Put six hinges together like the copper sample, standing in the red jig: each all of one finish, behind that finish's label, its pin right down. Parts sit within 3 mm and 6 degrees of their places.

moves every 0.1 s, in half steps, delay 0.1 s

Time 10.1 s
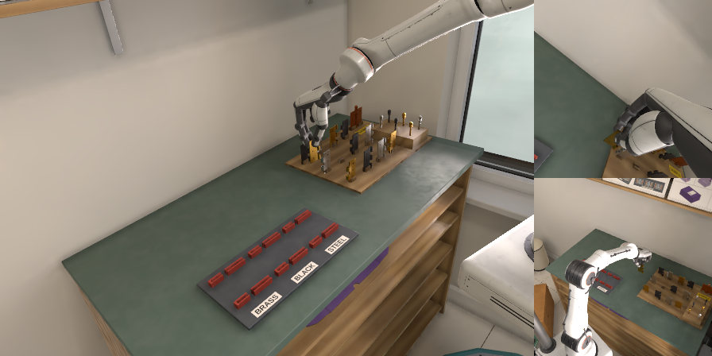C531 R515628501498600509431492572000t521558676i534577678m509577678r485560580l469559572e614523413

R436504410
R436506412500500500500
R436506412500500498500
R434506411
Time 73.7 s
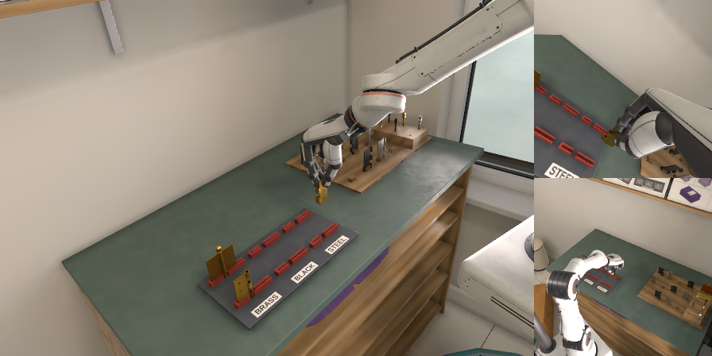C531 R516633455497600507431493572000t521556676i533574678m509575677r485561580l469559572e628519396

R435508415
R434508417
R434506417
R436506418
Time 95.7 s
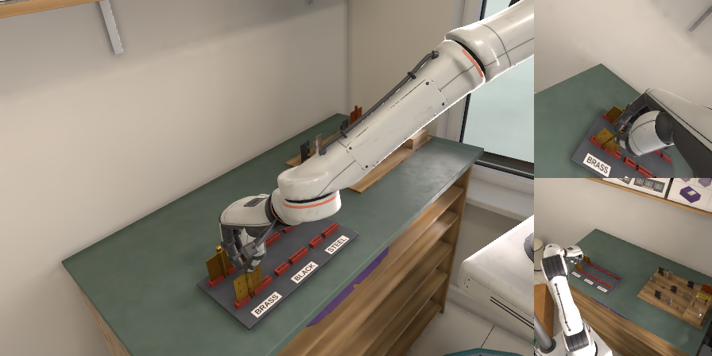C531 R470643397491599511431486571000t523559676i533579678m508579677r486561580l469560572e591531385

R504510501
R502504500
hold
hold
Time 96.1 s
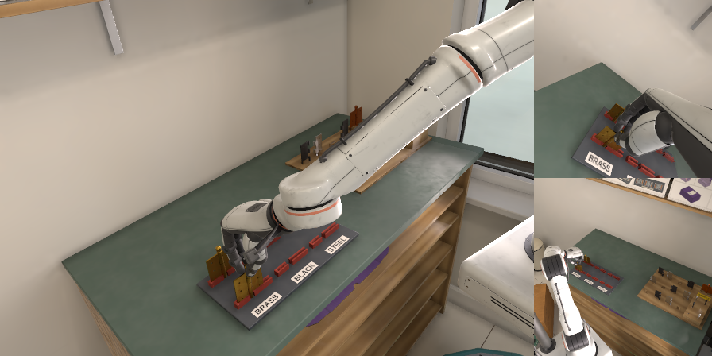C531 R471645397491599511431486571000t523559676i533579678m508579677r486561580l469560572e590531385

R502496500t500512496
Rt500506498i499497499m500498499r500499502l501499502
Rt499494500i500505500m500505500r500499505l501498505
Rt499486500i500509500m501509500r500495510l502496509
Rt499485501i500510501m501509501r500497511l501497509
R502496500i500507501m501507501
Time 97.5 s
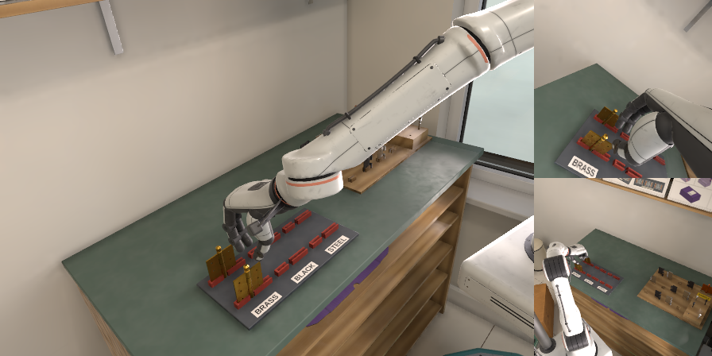C531 R473638406492599511431487571024t522544676i533589678m509589678r486557594l470555585e595528389

R532498601
R532496601
R532498601500500500500
R532498601
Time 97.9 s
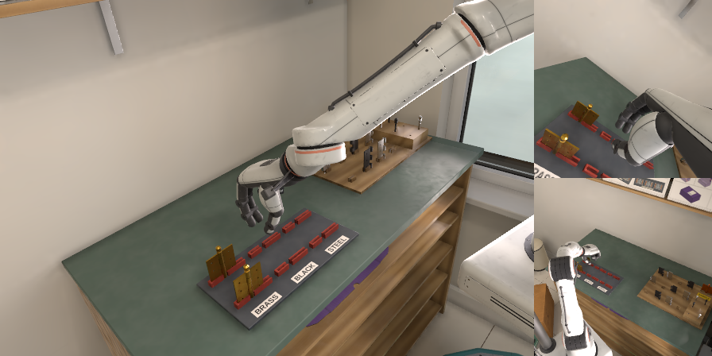C531 R479638428493599509431488571024t522544676i533589678m509589678r486557594l470555585e600526396

R532498601500502498500
R532496601
R532496601500500500500
R533496599500500500500
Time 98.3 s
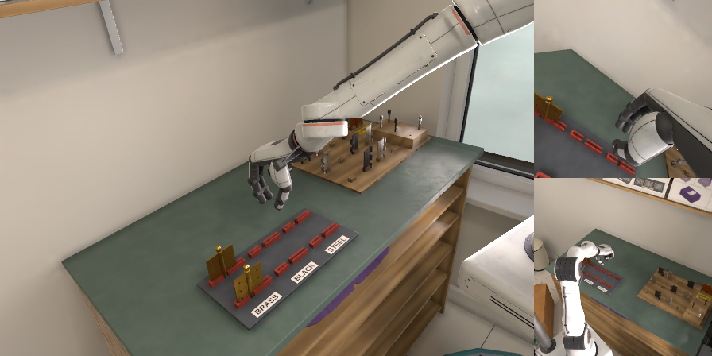C531 R486638450494599508431490572024t522544676i533589678m509589678r486557594l470555585e603525402

R532496601
R532496601500502500500
R534496601
R532498601500500500500
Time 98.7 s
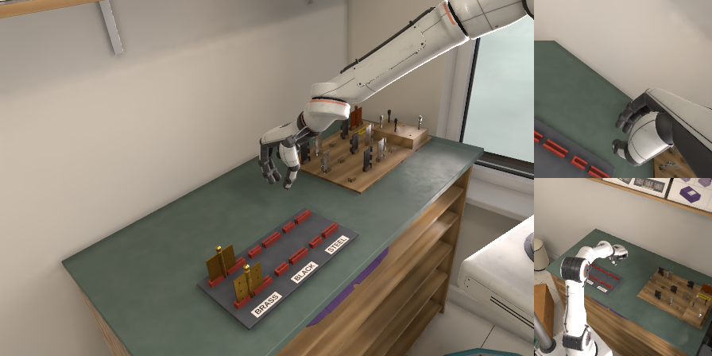C531 R492638472494600507431491572024t522544676i533589678m509589678r486557594l470555585e604526409

R532496601
R534496601
R534496601500502498500
R535496600
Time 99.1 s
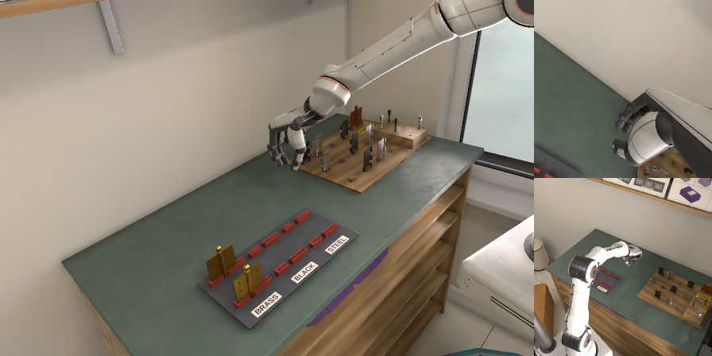C531 R498638495495600506431492571024t522544676i533589678m509589678r486557594l470555585e603528417

R534496601
R535496600502500500500
R535498600500500500500
R533498599
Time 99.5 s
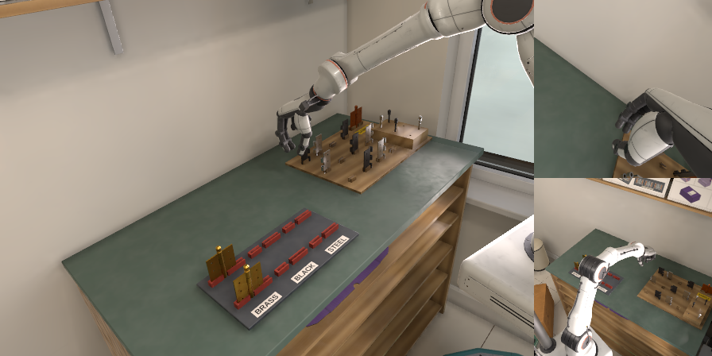C531 R504638517496600505431494572024t522544676i533589678m509589678r486557594l470555585e601533427

R531498590
R528498577
R522502561
R516508543
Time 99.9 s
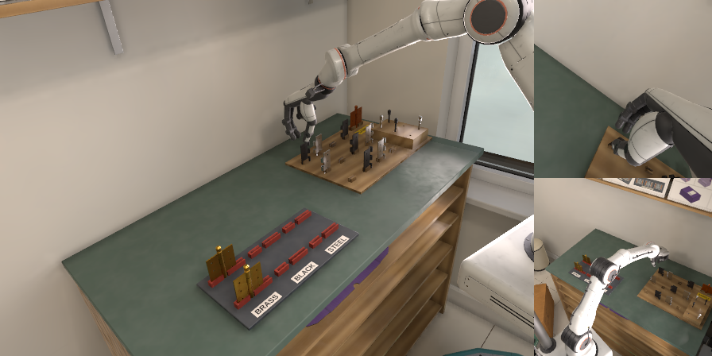C531 R510638535496600504431494572024t522544676i533589678m509589678r486557594l470555585e600539438

R510516525
R505520512
R503518503
R502512499
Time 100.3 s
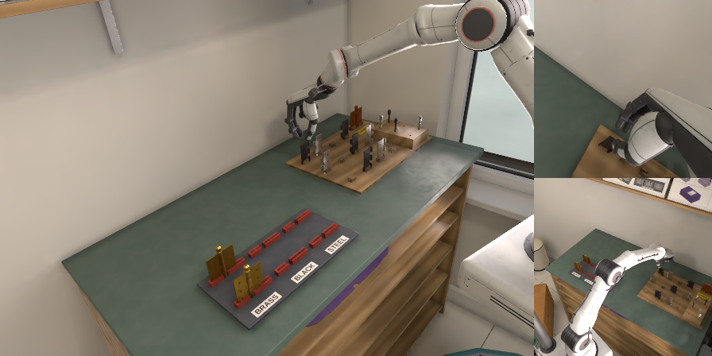C531 R512641544496600504431494572024t522544676i533589678m509589678r486557594l470555585e599543443

hold
hold
hold
hold
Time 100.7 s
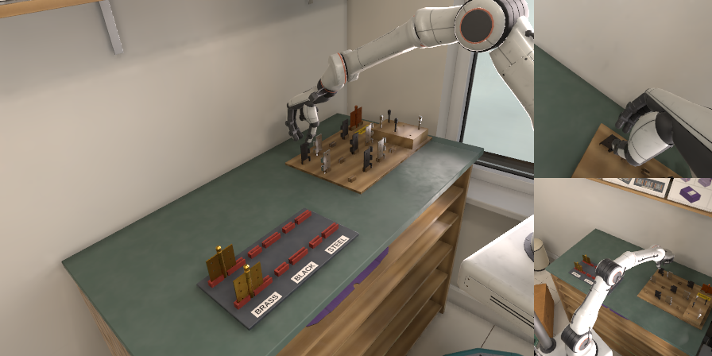C531 R512643544496600505431493572024t522544676i533589678m509589678r486557594l470555585e599543443

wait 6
R502508499t500503500i500496500m500496500
R502520499502500499500
R502528499t500503501i500496500m500496500
R502526499t500502501i500495500m500495500
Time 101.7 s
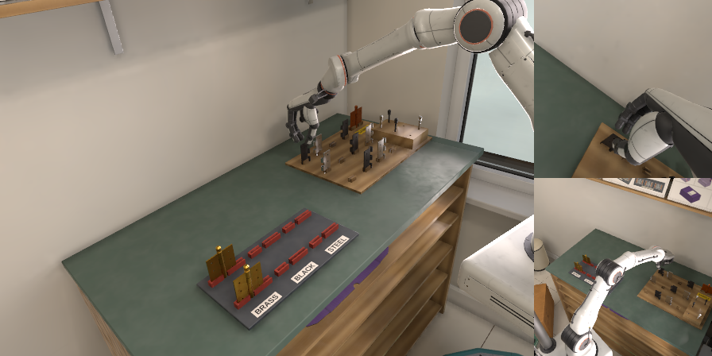C531 R512645544496600505431493572021t522545676i533587678m509587678r486557594l470555585e599544443

R504520499t499503500
R502512500t499505500i500495500m500495500
Rt500505500i500495500m500495500
Rt500504500i500495500m500495500
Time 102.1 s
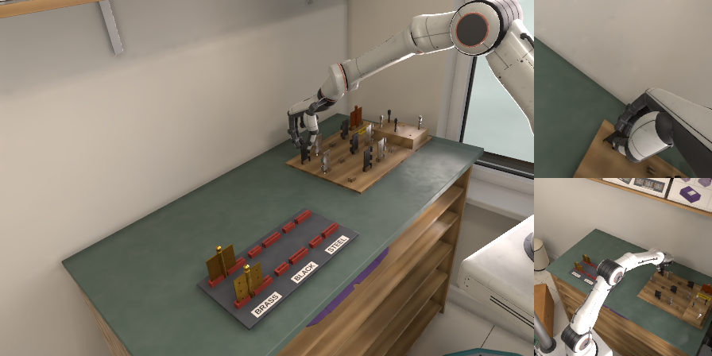C531 R512650545496600506431493572010t521549676i533581678m509581678r486557594l470555585e598545445

Rt500505500i500495500m500495500
Rt500505500i500496500m500496500
R502498499t500502500i500497500
Rt501507497i499497498m499497498r500501499l500500499
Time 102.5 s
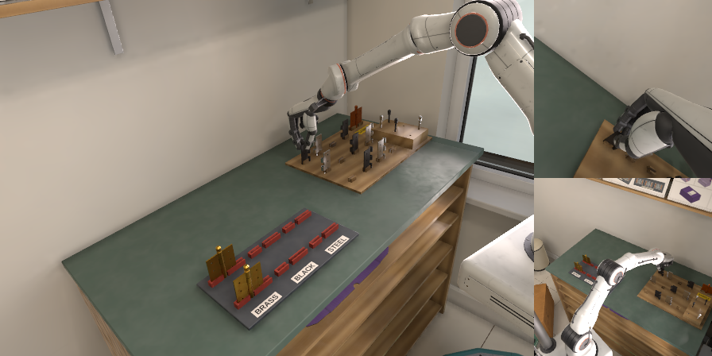C531 R512650545496600506431493572001t521554677i534576679m509576678r486557594l470555585e598545445

Rt501514495i498493497m499494497r500500496l501500496
Rt502520492i498491496m499492495
R502496499t502519493r500500496l501501496
R502482499t502519493m499491495r500500496l501501496
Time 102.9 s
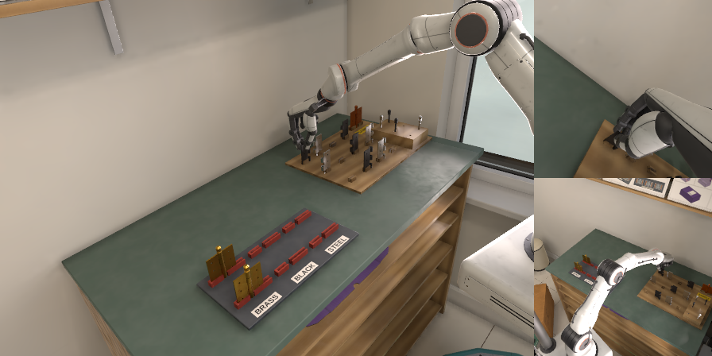C531 R512651544496600506431493572000t521555676i533574678m509575678r486557591l470555581e598546445

R502466499m499491496r500500496
R500446492r500501496l500501497
R497438481r500501496l500501497
R487444462
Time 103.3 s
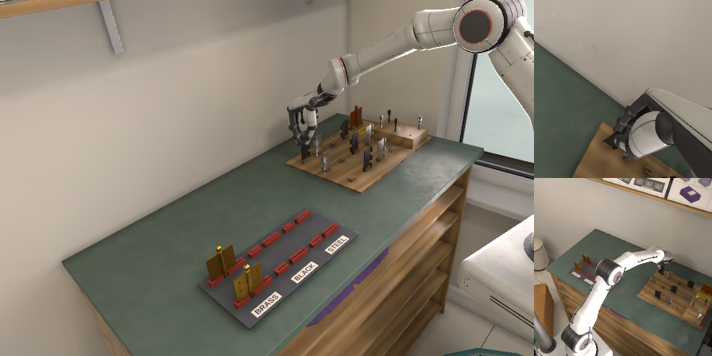C531 R512644544496600506431493572000t521556676i534574678m508575677r486557586l470557577e599543443

R479464443500500498500i497491497r499501496l500501497
R470484422501500496500
R464494406503500497500
R461500399i498490496r500502498l500501498
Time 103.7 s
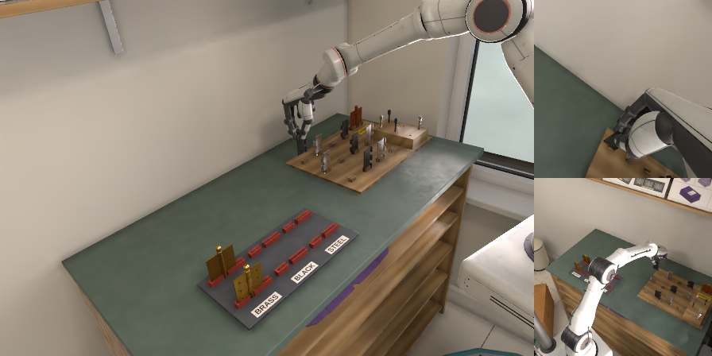C531 R508636532497600507431493572000t521555676i533574678m508574677r486558581l470558574e600537434

R462500398500500498500
R462500398501500496500
R460500397r499502499
R461502399500500498500
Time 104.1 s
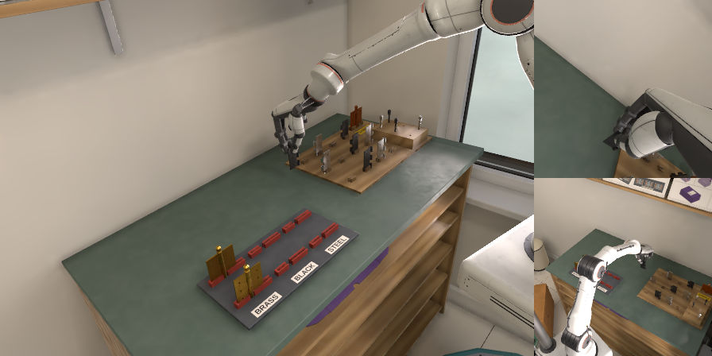C531 R499636510499600510431492572000t521555676i533574678m508574677r486560580l469559572e600532423

R462502398500500498500
R464500398500500498500
R463500400501500496500
R463502400
